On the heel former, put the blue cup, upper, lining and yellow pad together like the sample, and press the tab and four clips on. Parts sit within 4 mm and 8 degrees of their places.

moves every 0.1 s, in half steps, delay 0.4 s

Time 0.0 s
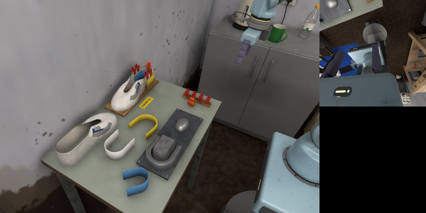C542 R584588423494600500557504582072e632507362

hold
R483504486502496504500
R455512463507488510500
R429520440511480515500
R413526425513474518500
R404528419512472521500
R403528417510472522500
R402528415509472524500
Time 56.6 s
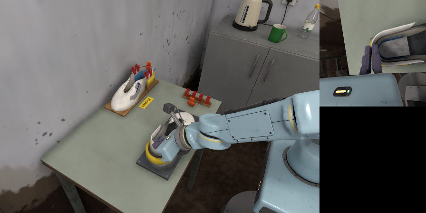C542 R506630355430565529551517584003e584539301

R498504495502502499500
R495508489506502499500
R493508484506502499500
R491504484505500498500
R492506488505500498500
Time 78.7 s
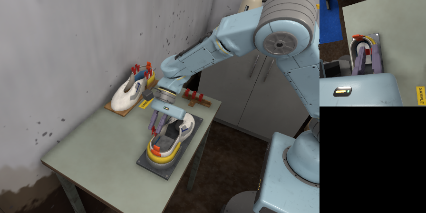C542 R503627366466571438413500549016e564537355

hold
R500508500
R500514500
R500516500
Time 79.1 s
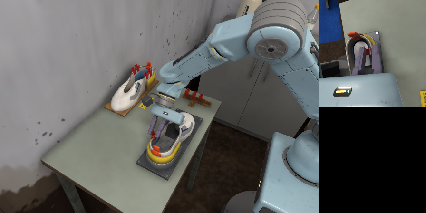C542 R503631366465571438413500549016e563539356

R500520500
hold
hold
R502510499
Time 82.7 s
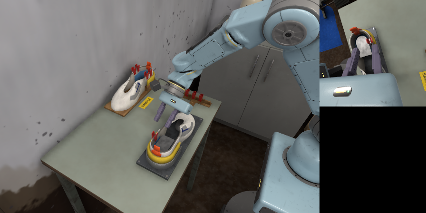C542 R512622379448569449429499571032e574528359

R583528609498564505500e499508547
R583530609501564506500
R585532609502564505500
R582532603502564505500
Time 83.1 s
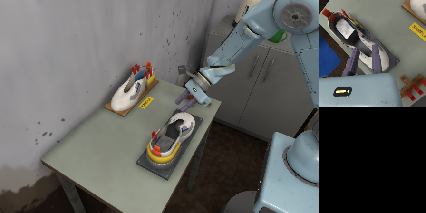C542 R530626402427565479472500596032e577527368

R578532599501560506500
R562526577502546504500
R541518552501530502500
R520508524501516502500
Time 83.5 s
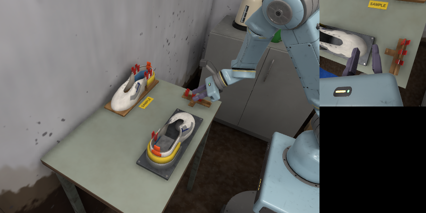C542 R548632426423562516520499598032e576531380

R507504510
R501502502500502500500
hold
hold
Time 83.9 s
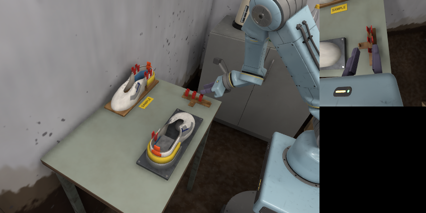C542 R560637440430559539548500588032e574536388

hold
hold
R488514497
R479528497
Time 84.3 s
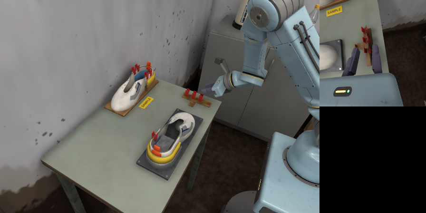C542 R561637441430559540550500587032e574536388

R480536496
R489534496
R493526494
R495516494
R497508493
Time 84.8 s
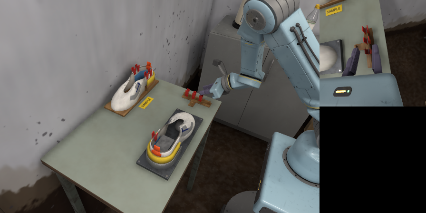C542 R558641441430559540550500587032e570540389

hold
R500500500
hold
R500500500500500500468
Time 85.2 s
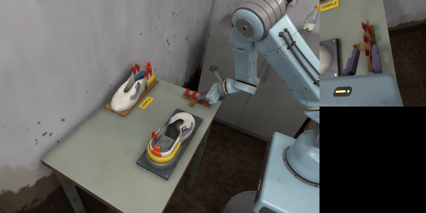C542 R556646439430559540550500587032e567544390

R500500500
hold
hold
hold
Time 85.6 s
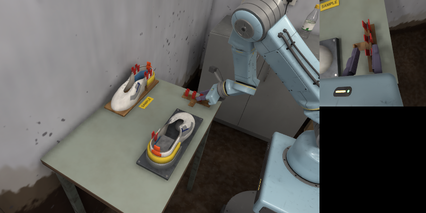C542 R556646439430559540550500587032e567544390

hold
hold
hold
R500478500
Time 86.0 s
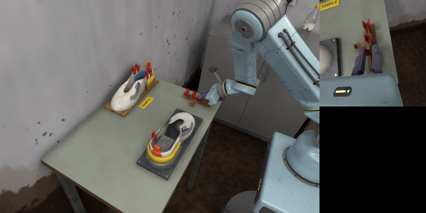C542 R556646439430559540550500587016e567544390

R497454497500496500500
R480428476500484500500
R461414452500468500500e553426432
R441422424500450500500
R426444404500436500500
R417464395500430500500
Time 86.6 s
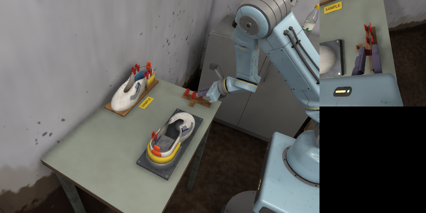C542 R556640438429559538548500588016e573535384

R417474391500426500500
R420484392500426500500
R422490392500428500500e477512478
R422496391499428498500e464522479
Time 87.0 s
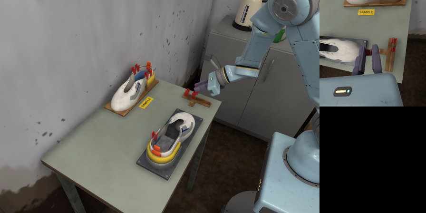C542 R542625421420559509511499599016e581525373

R424500392499428498500e459528482
R429506396498430501500e454534486
R434510403498434501500e450540487
R450514428498450501500
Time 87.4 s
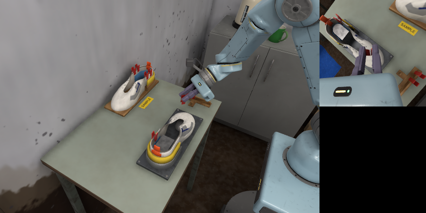C542 R525621398427560467458499591016e577527368

R469516455500468500500
R485512476500484500500
R493504490500494500500
hold
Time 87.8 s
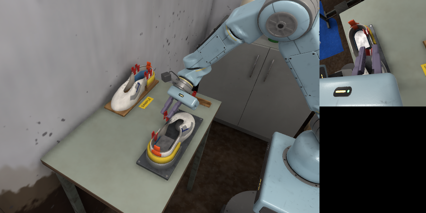C542 R510623377453560435419500559016e567535365

hold
R500500500
hold
hold
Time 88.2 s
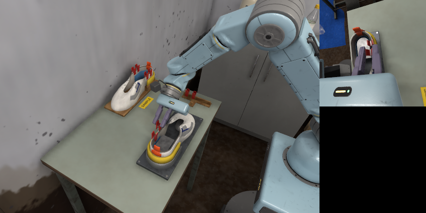C542 R507625372461560431413500549016e565537364

R503512501
R503522503
R501526502
R500522500
R500514500
hold
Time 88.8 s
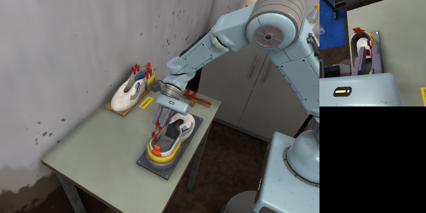C542 R507627372461560431413500549016e564538365

hold
hold
R500508500
R500514500
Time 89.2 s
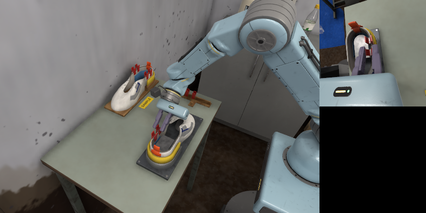C542 R507630372461560431413500550016e562540365

R500516500
R500520500
hold
hold
R502510499
